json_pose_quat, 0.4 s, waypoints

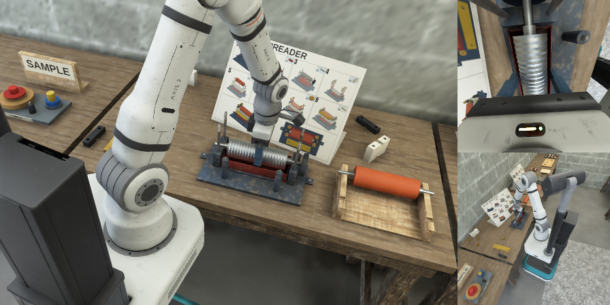R 431 -153 69, 0 0 -100, -99 -15 0, 68. Base. Camera -356 -367 794, 69 27 -67, 42 -91 6
{"arm": {"position": [0.431, -0.153, 0.069], "rotation": [0.000, -0.757, 0.653, -0.002], "gripper": 0.068}, "base": [0.000, 0.000, 0.000]}

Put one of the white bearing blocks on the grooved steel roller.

{"arm": {"position": [0.435, -0.170, 0.163], "rotation": [0.008, -0.695, 0.719, 0.005], "gripper": 0.046}}
